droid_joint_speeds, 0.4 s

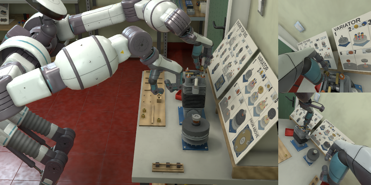R joints -5 106 61 101 102 -68 7, 719 -443 287, 0 0 -100, 94 35 0, 9, tips 24 37 133, 26 79 135, 9 54 93. L joints 142 6 -90 72 64 -103 96, 879 -112 246, 5 3 -100, -82 -57 -6, 0, tips 15 -44 153, 32 -70 154, 9 -55 87. Torso joints 276. Base. Camera 686 -1513 896, -5 87 -49, 100 5 -1

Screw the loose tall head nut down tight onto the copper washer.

[0.00, 0.00, 0.00, 0.00, 0.00, 0.00, 0.00, 0.92, 0.000, 0.000, 0.000, 0.000, 0.000, 0.000, 0.000, 0.000, 0.000, 0.00, 0.00, 0.00, 0.00, 0.00, 0.00, 0.00, 1.00, -0.022, 0.020, 0.006, 0.016, -0.019, 0.007, 0.000, 0.000, 0.000, 0.000, 0.000, 0.000, 0.000]
